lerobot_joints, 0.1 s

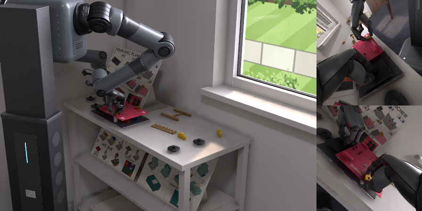R joints 43 57 -112 124 -6 -83 135, 339 -155 64, 0 0 -100, 93 -37 0, 17, tips 17 30 123, 25 63 124, 6 63 124, -13 40 63. L joints 44 15 -60 65 84 -69 -80, 481 -47 47, 0 0 -100, 52 86 -1, 8, tips 17 -33 123, 24 -57 125, 6 -58 125, -14 -43 56. Torso joints 772. Base. Camera -1543 -1036 849, 89 31 -34, 33 -94 0
{"right_j1.pos": 42.6, "right_j2.pos": 56.7, "right_j3.pos": -112.1, "right_j4.pos": 124.2, "right_j5.pos": -5.9, "right_j6.pos": -83.1, "right_j7.pos": 135.1, "right_grip.pos": 18, "right_thumb_x.pos": 17.3, "right_thumb_y.pos": 29.7, "right_thumb_z.pos": 122.8, "right_index_x.pos": 24.9, "right_index_y.pos": 62.6, "right_index_z.pos": 124.0, "right_middle_x.pos": 5.6, "right_middle_y.pos": 63.4, "right_middle_z.pos": 123.9, "right_ring_x.pos": -13.2, "right_ring_y.pos": 40.2, "right_ring_z.pos": 63.1, "left_j1.pos": 44.4, "left_j2.pos": 15.4, "left_j3.pos": -59.6, "left_j4.pos": 65.3, "left_j5.pos": 84.4, "left_j6.pos": -68.5, "left_j7.pos": -80.2, "left_grip.pos": 9, "left_thumb_x.pos": 16.7, "left_thumb_y.pos": -32.7, "left_thumb_z.pos": 123.2, "left_index_x.pos": 24.4, "left_index_y.pos": -57.5, "left_index_z.pos": 124.8, "left_middle_x.pos": 5.6, "left_middle_y.pos": -57.8, "left_middle_z.pos": 124.9, "left_ring_x.pos": -13.6, "left_ring_y.pos": -43.0, "left_ring_z.pos": 56.3, "t1.pos": 772.0, "forward.pos": 0.0, "left.pos": 0.0, "turn_left.pos": 0.0}

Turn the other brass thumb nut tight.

{"right_j1.pos": 41.1, "right_j2.pos": 54.4, "right_j3.pos": -109.6, "right_j4.pos": 123.9, "right_j5.pos": -1.6, "right_j6.pos": -88.6, "right_j7.pos": 139.5, "right_grip.pos": 2, "right_thumb_x.pos": 19.3, "right_thumb_y.pos": 53.7, "right_thumb_z.pos": 113.8, "right_index_x.pos": 23.9, "right_index_y.pos": 50.7, "right_index_z.pos": 120.0, "right_middle_x.pos": 5.6, "right_middle_y.pos": 50.4, "right_middle_z.pos": 118.9, "right_ring_x.pos": -13.2, "right_ring_y.pos": 40.2, "right_ring_z.pos": 60.1, "left_j1.pos": 44.4, "left_j2.pos": 15.2, "left_j3.pos": -59.7, "left_j4.pos": 64.6, "left_j5.pos": 84.3, "left_j6.pos": -68.3, "left_j7.pos": -80.6, "left_grip.pos": 0, "left_thumb_x.pos": 19.3, "left_thumb_y.pos": -50.8, "left_thumb_z.pos": 117.1, "left_index_x.pos": 24.5, "left_index_y.pos": -47.6, "left_index_z.pos": 121.5, "left_middle_x.pos": 5.6, "left_middle_y.pos": -49.0, "left_middle_z.pos": 120.9, "left_ring_x.pos": -13.5, "left_ring_y.pos": -43.0, "left_ring_z.pos": 56.4, "t1.pos": 771.7, "forward.pos": 0.0, "left.pos": -0.1, "turn_left.pos": 0.0}
